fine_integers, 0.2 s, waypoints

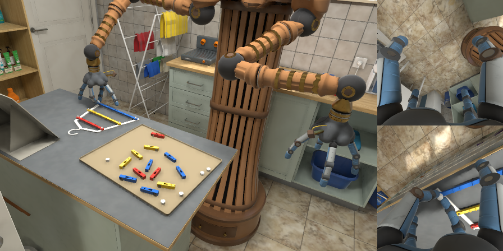R 281 -775 30, 0 -1 -100, 99 11 -1, 10, tips 0 -15 178, 116 0 177, 0 15 178, -116 0 177. L 580 377 150, 0 0 -100, 0 -100 0, 195, tips 0 110 179, 110 0 179, 0 -110 179, -110 0 179. Base. Camera 1440 141 704, -83 -25 -50, -32 94 6
28123,-77465,3026,21013,23352,-110,999,0,-1502,17759,11563,-10,17723,21,1457,17754,-11617,10,17689,57954,37687,14962,-31416,1,28,19540,0,10976,17882,10982,0,17879,-1,-10983,17879,-10982,1,17879,0,0,0

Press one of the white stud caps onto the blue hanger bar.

28073,-77430,2804,21027,23367,30,0,0,-1202,17559,11555,-10,17730,21,1057,17554,-11622,10,17707,57987,37661,14967,-31421,0,28,19540,0,10978,17881,10986,0,17877,-1,-10987,17877,-10984,1,17878,-2,-11,0
